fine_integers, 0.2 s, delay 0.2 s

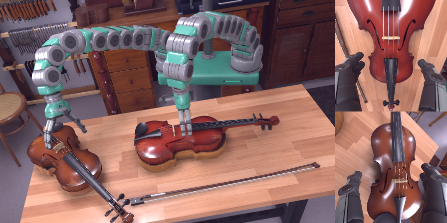R 817 -496 160, 40 16 -90, 79 -57 24, 126, tips 0 -75 145, 12 74 147, -12 73 147. L 700 -56 150, 1 2 -100, -98 -21 -2, 121, tips 0 70 146, 12 -68 147, -12 -68 147. Camera 1527 83 969, -72 -17 -67, -14 98 -11
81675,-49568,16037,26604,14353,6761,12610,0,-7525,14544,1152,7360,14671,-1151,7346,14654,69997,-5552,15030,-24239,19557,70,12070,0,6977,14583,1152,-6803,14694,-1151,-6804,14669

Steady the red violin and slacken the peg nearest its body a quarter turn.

80613,-45283,16415,26226,15557,6675,12610,0,-7466,14543,1151,7370,14663,-1152,7356,14646,67316,-603,16657,-20298,21572,348,9043,0,5671,14582,1152,-4993,14686,-1151,-4827,14663
